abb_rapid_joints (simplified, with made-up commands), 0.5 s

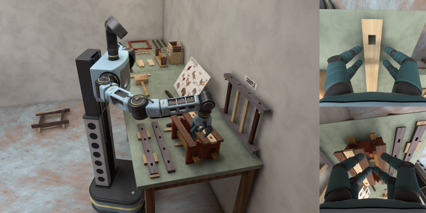R joints 89 41 -76 52 -86 101 -4, 582 -321 235, -6 21 -98, -96 -29 0, 35, tips 18 -25 131, 19 25 131, -19 8 131, -19 -8 131. L joints 89 131 -131 52 -61 59 24, -105 727 20, 0 0 -100, -37 93 0, 51, tips 18 34 131, 19 -33 131, -19 -34 131, -19 33 131. Torso joints 714. Base. Camera 540 -1330 1010, -13 84 -53, 99 16 0
T_ROB_R: MoveAbsJ [88.5,41.0,-75.8,52.2,-86.2,100.8,-4.2], v10, fine, tool0;
T_ROB_R: g_MoveTo 34.6;
T_ROB_R: Set_thumb [18.4,-25.4,131.2];
T_ROB_R: Set_index [18.6,25.3,131.1];
T_ROB_R: Set_middle [-18.6,8.1,131.2];
T_ROB_R: Set_ring [-18.6,-8.2,131.3];
T_ROB_L: MoveAbsJ [89.5,130.9,-131.1,51.7,-60.9,58.7,24.4], v10, fine, tool0;
T_ROB_L: g_MoveTo 50.6;
T_ROB_L: Set_thumb [18.3,33.8,131.3];
T_ROB_L: Set_index [18.6,-33.0,131.3];
T_ROB_L: Set_middle [-18.6,-33.6,131.2];
T_ROB_L: Set_ring [-18.6,33.5,131.1];
Set_torso [714.4];
Set_base [0.0,0.0,0.0];

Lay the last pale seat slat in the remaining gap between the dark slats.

T_ROB_R: g_MoveTo 34.3;
T_ROB_R: Set_index [18.6,25.7,131.0];
T_ROB_R: Set_middle [-18.6,8.7,131.0];
T_ROB_R: Set_ring [-18.6,-7.7,131.9];
T_ROB_L: MoveAbsJ [89.8,130.7,-131.5,51.6,-61.0,58.3,24.6], v10, fine, tool0;
T_ROB_L: g_MoveTo 27.1;
T_ROB_L: Set_thumb [18.3,21.2,131.3];
T_ROB_L: Set_index [18.6,-20.6,131.4];
T_ROB_L: Set_middle [-18.6,-21.2,131.2];
T_ROB_L: Set_ring [-18.6,21.0,131.1];
Set_base [0.0,-0.1,0.0];
